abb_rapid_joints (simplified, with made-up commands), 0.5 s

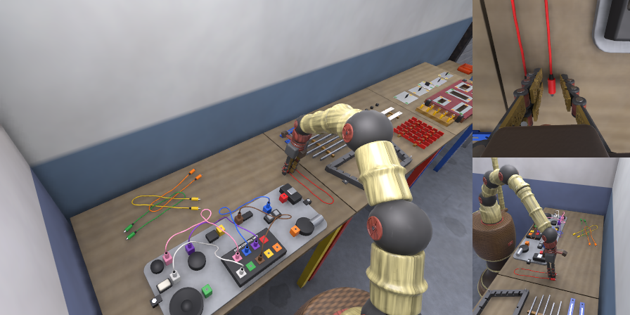R joints 17 38 22 71 3 45 144, 719 -195 842, 7 2 -100, -29 96 -1, 31. Torso joints 176. Base. Camera 31 411 1755, 64 -31 -70, -38 -92 6
MoveAbsJ [16.7,38.0,21.8,71.0,3.0,45.2,144.3], v10, fine, tool0;
g_MoveTo 31.3;
Set_torso [176.1];
Set_base [0.0,0.0,0.0];

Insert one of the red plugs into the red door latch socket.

MoveAbsJ [16.7,38.2,21.8,70.9,3.2,45.0,144.1], v10, fine, tool0;
g_MoveTo 12.4;
